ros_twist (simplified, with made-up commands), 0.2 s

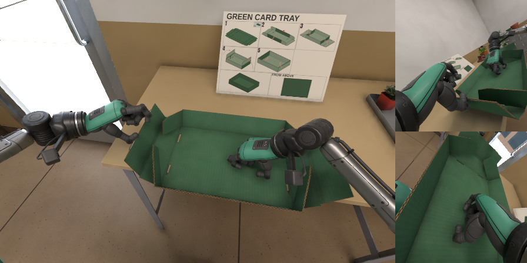R 435 -68 798, -1 -5 -100, 27 96 -5, 25, tips 16 18 107, 17 74 105, 6 43 74, -10 40 66, -22 39 60. L 448 222 920, 28 -64 -71, -45 57 -69, 25, tips 15 -20 106, 16 -75 108, 6 -44 75, -10 -40 66, -21 -39 59. Base. Head 10 40. Camera 139 15 1282, 66 14 -74, 18 -98 -2

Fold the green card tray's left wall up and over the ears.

right_twist: {linear: {x: 0.000, y: 0.000, z: 0.000}, angular: {x: 0.00, y: 0.00, z: 0.00}}
right_gripper: {position: 0.033}
right_thumb: {thumb_x: 0.000, thumb_y: 0.000, thumb_z: 0.000}
right_index: {index_x: 0.000, index_y: 0.000, index_z: 0.000}
right_middle: {middle_x: 0.000, middle_y: 0.000, middle_z: 0.000}
right_ring: {ring_x: 0.000, ring_y: 0.000, ring_z: 0.000}
right_little: {little_x: 0.000, little_y: 0.000, little_z: 0.000}
left_twist: {linear: {x: 0.005, y: 0.045, z: -0.029}, angular: {x: -0.40, y: -0.02, z: 0.40}}
left_gripper: {position: 0.026}
left_thumb: {thumb_x: 0.000, thumb_y: 0.000, thumb_z: 0.000}
left_index: {index_x: 0.000, index_y: 0.000, index_z: 0.000}
left_middle: {middle_x: 0.000, middle_y: 0.000, middle_z: 0.000}
left_ring: {ring_x: 0.000, ring_y: 0.000, ring_z: 0.000}
left_little: {little_x: 0.000, little_y: 0.000, little_z: 0.000}
cmd_vel: {linear: {x: 0.000, y: 0.000}, angular: {z: 0.00}}
head: {pan: 0.00, tilt: 0.00}
